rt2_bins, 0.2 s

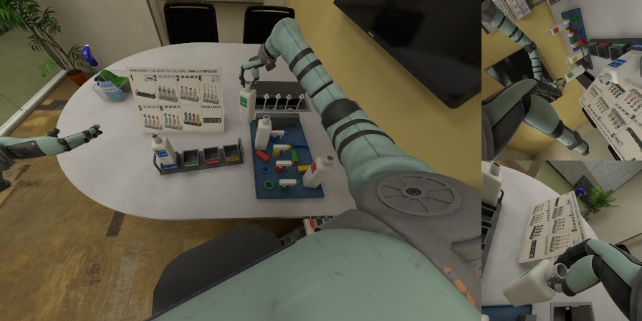R 628 -306 282, 0 0 -100, 80 61 -1, 17, tips 13 24 104, 20 55 105, 5 53 105. L 517 224 341, 87 -35 -34, 37 93 0, 81, tips 13 10 103, 18 -89 104, 3 -90 105. Base. Head -24 53. Camera 104 -30 649, 49 -24 -84, -40 -92 3

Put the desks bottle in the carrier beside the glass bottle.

0 128 170 125 129 128 155 247 129 129 128 128 128 128 128 128 128 128 128 128 128 128 128 0 128 128 128 128 128 128 128 128 128 128 128 128 128 128
